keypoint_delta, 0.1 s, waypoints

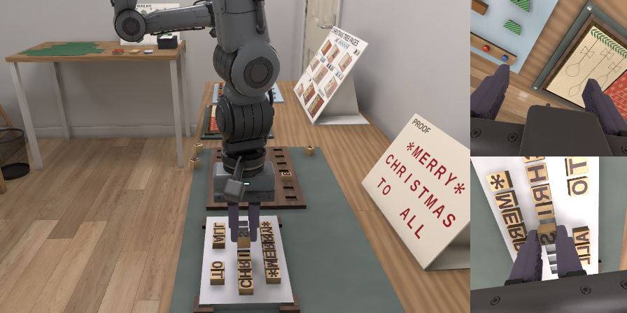R 10 399 539, 0 100 0, -100 0 -2, 21. L 0 318 1421, 0 100 0, 36 0 -93, 94. Base. Camera 465, 0 43 90, 100 1 0

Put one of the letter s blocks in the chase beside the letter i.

R500524500491500500509500500 L500500500 B500501500
